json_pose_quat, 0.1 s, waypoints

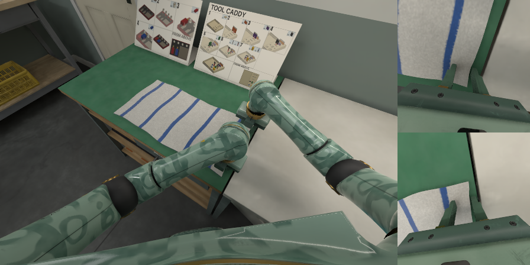R 495 -260 815, 16 -7 -98, -65 -76 -5, 35. L 354 -125 815, 13 -6 -99, -65 -76 -5, 35. Base. Head -8 56. Camera 143 -9 1345, 55 -8 -83, -14 -99 0
{"right": {"position": [0.495, -0.260, 0.815], "rotation": [0.007, 0.933, -0.348, 0.087], "gripper": 0.035}, "left": {"position": [0.354, -0.125, 0.815], "rotation": [0.003, 0.936, -0.345, 0.073], "gripper": 0.035}, "base": [0.000, 0.000, 0.000], "head": [-0.140, 0.976]}

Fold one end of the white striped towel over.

{"right": {"position": [0.493, -0.264, 0.811], "rotation": [0.011, 0.932, -0.351, 0.087], "gripper": 0.026}, "left": {"position": [0.351, -0.129, 0.812], "rotation": [0.011, 0.936, -0.345, 0.069], "gripper": 0.026}, "base": [0.000, 0.000, 0.001], "head": [-0.124, 0.974]}
